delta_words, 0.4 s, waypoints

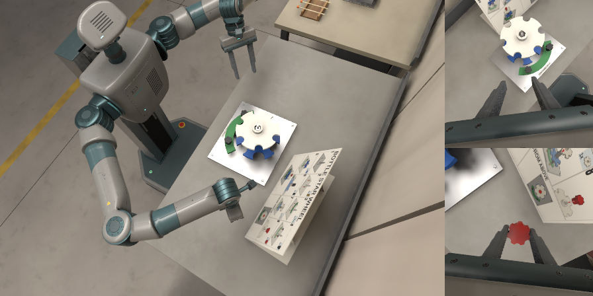R -83 1072 213, 0 100 0, 33 0 -94, 50. L -16 925 736, 14 92 -36, -94 1 -35, 62. Base. Camera 1204, -11 91 40, 99 12 0

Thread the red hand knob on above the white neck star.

R right 21 up 20 away 64 ccw 29 close 10 L right 0 B500500500
